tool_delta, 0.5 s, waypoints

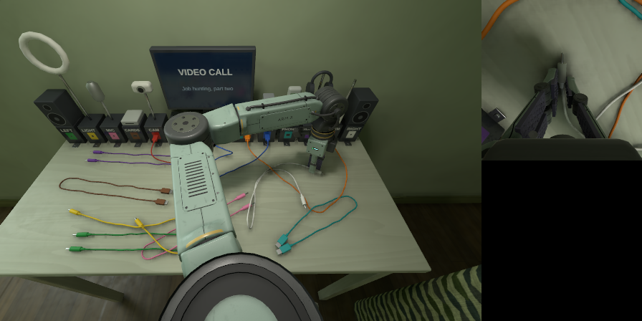R 251 553 441, 9 99 -6, -54 0 -84, 11. Base. Head 0 50. Camera 573, 0 76 65, 100 0 0

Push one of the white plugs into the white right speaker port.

R508494462502500480497 B500500500
